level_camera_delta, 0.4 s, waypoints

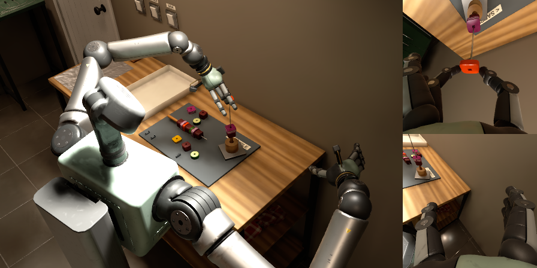R 331 931 881, 8 42 91, 94 -33 6, 126, tips 0 -75 145, 23 74 147, 0 74 147, -23 74 147. L 16 945 1269, 50 86 -1, -4 3 100, 34, tips 0 27 145, 23 -92 138, 0 -25 147, -23 -90 139. Base. Camera 1249, -6 66 75, 100 9 0

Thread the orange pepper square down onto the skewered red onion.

R500500500500500500500 L500546501500499500485t500497499i500500500m500504499r500500500 B500500500
